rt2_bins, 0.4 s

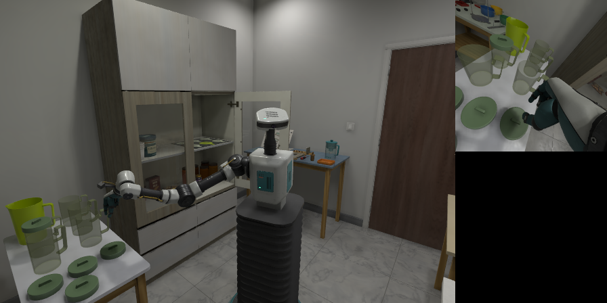R 507 -672 999, 25 -6 -97, -25 -97 0, 13, tips 15 27 124, 15 67 125, 7 44 74, -10 41 66, -22 39 60. Base. Camera 1171 362 1558, -86 -46 -23, -47 88 -1

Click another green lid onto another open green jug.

0 126 127 56 128 128 122 220 128 128 128 128 128 128 128 128 128 128 128 128 128 128 128 128 128 128
